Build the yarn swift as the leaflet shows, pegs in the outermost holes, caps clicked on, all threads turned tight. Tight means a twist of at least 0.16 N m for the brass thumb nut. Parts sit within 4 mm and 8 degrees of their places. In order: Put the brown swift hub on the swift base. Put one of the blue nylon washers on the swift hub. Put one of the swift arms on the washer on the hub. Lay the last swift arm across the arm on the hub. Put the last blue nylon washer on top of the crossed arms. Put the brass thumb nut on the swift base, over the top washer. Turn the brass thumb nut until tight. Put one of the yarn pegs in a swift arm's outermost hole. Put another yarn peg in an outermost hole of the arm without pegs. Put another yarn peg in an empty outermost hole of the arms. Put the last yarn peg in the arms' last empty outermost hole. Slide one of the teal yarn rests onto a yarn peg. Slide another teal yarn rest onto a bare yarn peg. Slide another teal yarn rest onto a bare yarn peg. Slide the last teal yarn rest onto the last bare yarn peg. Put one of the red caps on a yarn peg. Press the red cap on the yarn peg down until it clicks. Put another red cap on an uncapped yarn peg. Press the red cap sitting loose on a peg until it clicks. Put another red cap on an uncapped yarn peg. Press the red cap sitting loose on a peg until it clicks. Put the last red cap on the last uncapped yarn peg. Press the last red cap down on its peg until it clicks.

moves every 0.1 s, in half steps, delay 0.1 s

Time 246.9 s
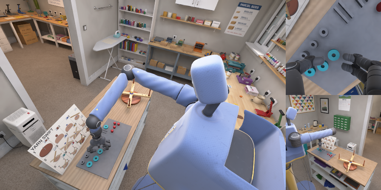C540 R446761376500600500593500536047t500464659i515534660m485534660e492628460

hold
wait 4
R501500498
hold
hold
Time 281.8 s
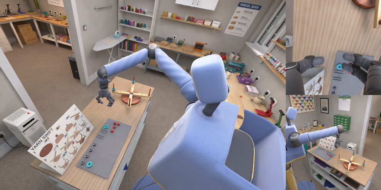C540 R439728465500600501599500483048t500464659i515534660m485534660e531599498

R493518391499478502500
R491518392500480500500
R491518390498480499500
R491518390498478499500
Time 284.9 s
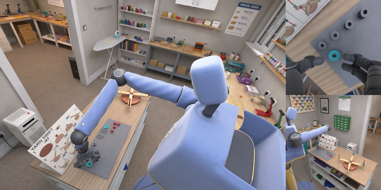C540 R431761351500600500586499551048t500464659i515534660m485534660e478622432

hold
hold
hold
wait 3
R501512498
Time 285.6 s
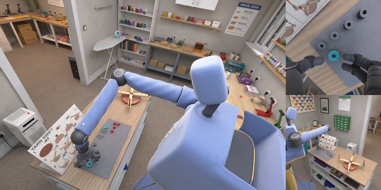C540 R432761351500600500586500551048t500464659i515534660m485534660e478622432

R503526497
R503534497
R501536498
R503530499
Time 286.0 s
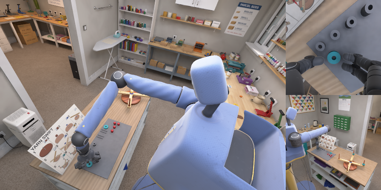C540 R432768351500600501586499551048t500464659i515534660m485534660e478628431

R503518499
hold
hold
Rt500504500i500495500m500495500
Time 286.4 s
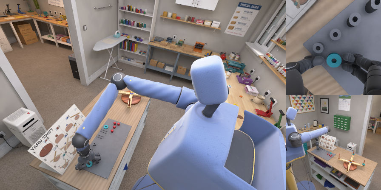C540 R432770351500600500586499551048t500464659i515534660m485534660e478629431

hold
Rt500504500i500495500m500495500
Rt500506500i500495500m500495500
R503500499i500495500m500495500
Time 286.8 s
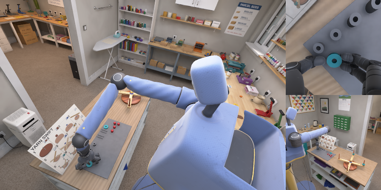C540 R432770351500600500586500551039t500468659i515529660m485529660e478629431

Rt500505500i500495500m500495500
Rt500501500i500495500m500495500
Rt500500499i500500499m500500499
Rt500502498i500499499m500499499
Rt500504498i500499499m500498499
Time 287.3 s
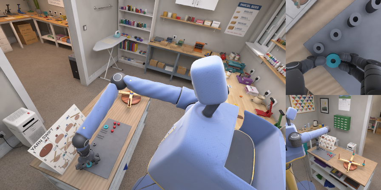C540 R432770351500600500586500551033t500469658i515525660m485525660e478630431

Ri500498499
Rt500505499i500496499m500496499
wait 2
R501492498
R501484498
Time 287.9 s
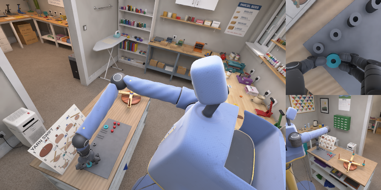C540 R432770351500600500586499551032t500471658i515525660m485525660e478629430

R502480501
R504478502
R510470508
R518460520
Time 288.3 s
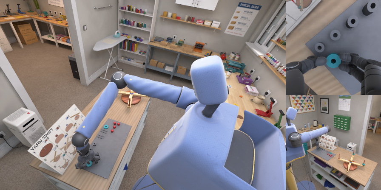C540 R432766351500600500586500551032t500471658i515525660m485525660e478626432

R531454545
R546454567
R557458578e542458582
R561464584
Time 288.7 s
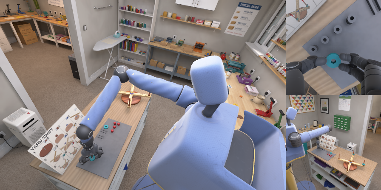C540 R440757362500600500586500551032t500471658i515525660m485525660e485617447

R562470586
R561474588
R563478587
R563478587e566472586
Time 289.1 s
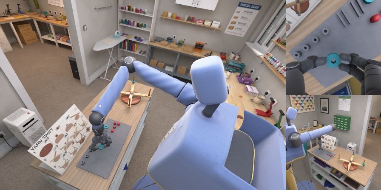C540 R453751382499600500586500551032t500471658i515525660m485525660e497611467

R562478586e568470580
R562478586e571472575
R561480584e574478572
R560478586e583476576
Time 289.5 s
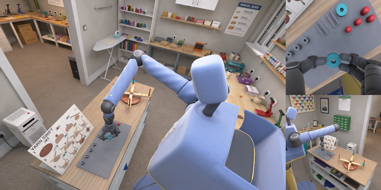C540 R465747399499600500586500551032t500471658i515525660m485525660e509606480

R562480586e586478570
R562478586e591476568
R562478586e593478563
R562478586e600476561
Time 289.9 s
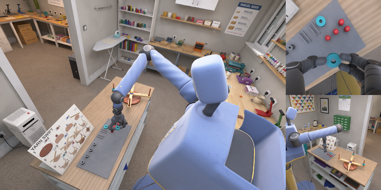C540 R479742422500600500586501551032t500471658i515525660m485525660e533599500

R560478586e601482555
R562478584e606482553
R561478584e608482547
R562478586e612484542
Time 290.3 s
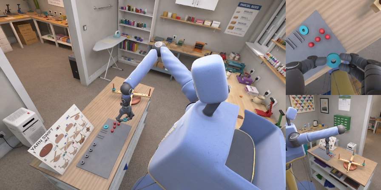C540 R491738439500600500586501551032t500471658i515525660m485525660e550595509

R562478586e615488537
R562478586e618492534
R560478586e615490526
R560478586e614494522
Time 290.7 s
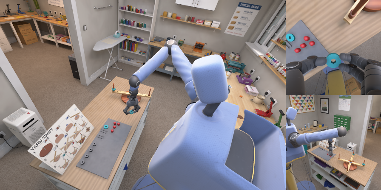C540 R506733462499600500586501551032t500471658i515525660m485525660e581591519

R562476586e619498517
R562478584e616500512
R561478584e608504506
R562476586e608506501
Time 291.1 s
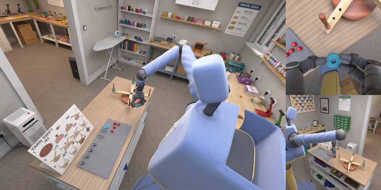C540 R519729481499600500586501551032t500471658i515525660m485525660e607591522

R561478584e614524502
R561478584t500504499m500495498e608544500
R562478586e602536495
R562478586e587522489
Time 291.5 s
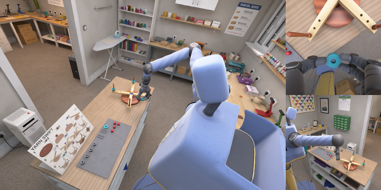C540 R532724501499600499586501551032t500471658i515525660m485525660e632597522

R560478586e582518486
R558478580e569518485
R555480577e560516486
R551484571e548518488
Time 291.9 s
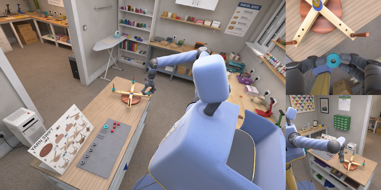C540 R544721518499600499586501551032t500471658i515525660m485525660e646599520

R543488559e539514490
R534492549
R526496537
R519500523
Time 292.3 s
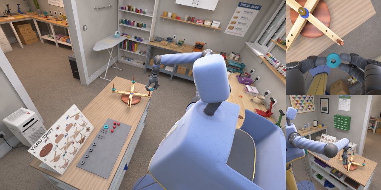C540 R554719534499600499586501551032t500471658i515525660m485525660e657603517

R509502510
R502504501
hold
hold
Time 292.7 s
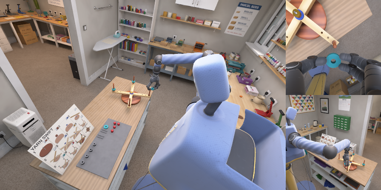C540 R556720536500600500586500551032t500471658i515525660m485525660e657604517

hold
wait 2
R500496496
R498496495
hold
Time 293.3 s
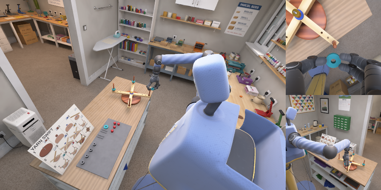C540 R556720536500600500586500551032t500471658i515525660m485525660e657604517

hold
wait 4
R500498500
R498498506
R492502514
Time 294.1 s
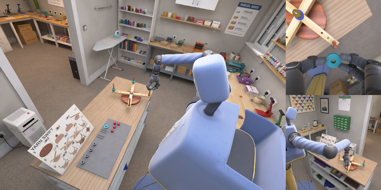C540 R555720537500600500586500551032t500471658i515525660m485525660e657604517

R489506521
R489508526
R490508524
R491504516500500500500
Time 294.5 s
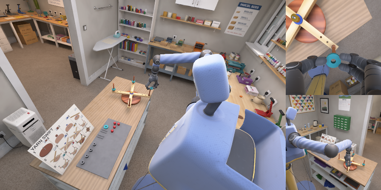C540 R553723543500600500586500551032t500471658i515525660m485525660e652603519

R495500507
R499502502e497514503
R501504498e497518503
R502506496e497518503
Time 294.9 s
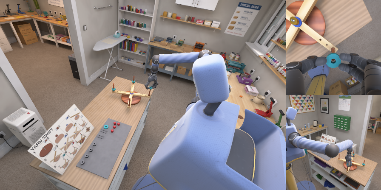C540 R552724544500600500586500551032t500471658i515525660m485525660e651604519

R500506496
R500510496
R499508497
R499508497
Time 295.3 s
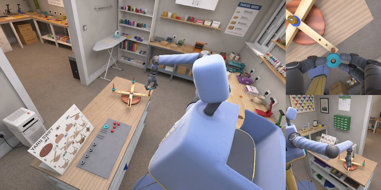C540 R552727544500600500586500551032t500471658i515525660m485525660e651606520

R500508496
hold
R502498496
hold
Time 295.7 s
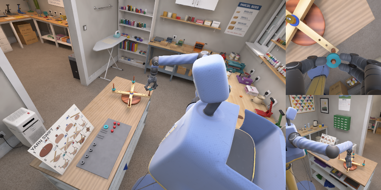C540 R552728544500600500586500551032t500471658i515525660m485525660e651607520

hold
hold
R499508497
R499520497
R502534496
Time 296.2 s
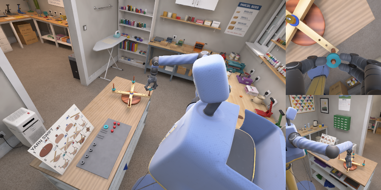C540 R552729544500600500586500551032t500471658i515525660m485525660e651607520

R500544496t500503500i500496499e493532506
R500550496500500500500e491536507
R501550498
R499540497e491524505
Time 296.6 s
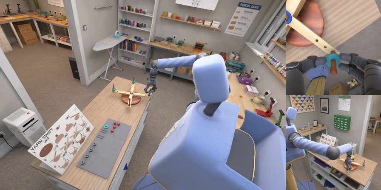C540 R552739544501600500586500551032t500470659i515524660m485525660e648612521

R500528496e501530503
R500516496e499526502
R502510496
hold
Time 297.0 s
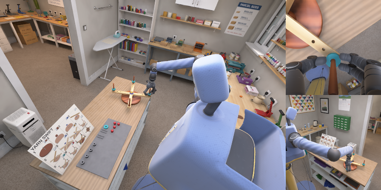C540 R552747544500600500586500551032t500470659i515524660m485525660e647617522

hold
hold
R499494497t500502499i500498499m500498499
Rt500499500i500499500m500499500
Rt500498500i500502500m500502500
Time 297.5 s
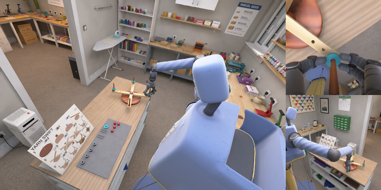C540 R552747544500600500586500551032t500470659i515524660m485525660e648617522

R502496496t500497500i500503500m500503500
Rt500496500i500505500m500505500
R500494496t500495500i500508500m500507500
R499480497t500497500
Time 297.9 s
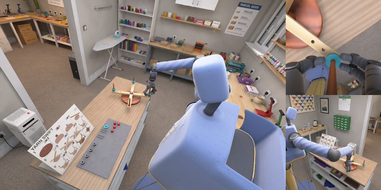C540 R552747544500600500586500551038t500467659i515527660m485527660e648617522

R501464498t500499499i500504500
R502438496
R502416496t500502500i500499500m500499500
R502404496t500501501e514472493
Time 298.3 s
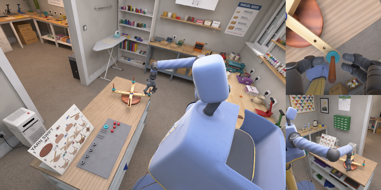C540 R552737544500600500586500551046t500464658i515533660m485533660e651615521

R499400493t500502500m500499500
R485414479t500501500i500499500m500499500
R472438458499502497500t500504498i500497499m500497499
R455460436499506497500t500501500i500499500m500500501
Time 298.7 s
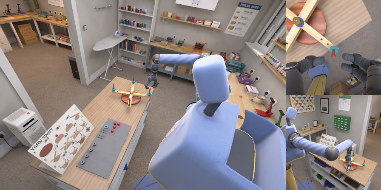C540 R550718541499600500586500551043t500466659i515532660m485532660e652609520

R445480419501508498500i500501500m500501500
R440496410500508500500e447484513
R440508410498508499500t500499500m500501500e440486514
R440512410497510501500e438492513
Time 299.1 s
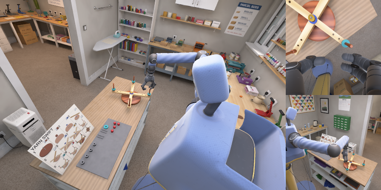C540 R540715526500600501589499546042t500467659i515532660m485532660e644606522

R439516412499510502500e436498512
R438516416499510502500e428496511
R435518417499510502500
R432518418499512502500
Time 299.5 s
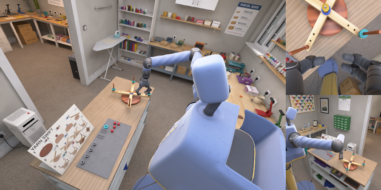C540 R525719505500600500592499539043t500467658i515532660m485532660e623604525

R432520418500512500500
R429520421499512502500e406502502
R428522422499510502500
R429522425499510502500
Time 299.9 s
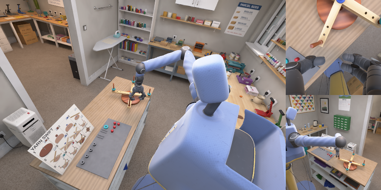C540 R510724488501600501595499530043t500467658i515532660m485532660e600604525

R426524424499512502500
R426524428499512502500e401516487
R424526432499512502500e401516483
R423526431499510502500e399522477
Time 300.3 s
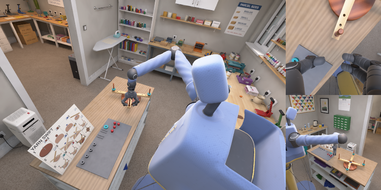C540 R494730472500600500598499521043t500467658i515532660m485532660e576607521

R420526432499510502500e400526474
R421528435500512500500e405528473
R420530437500512500500e406530470
R417532439499510502500e409532464
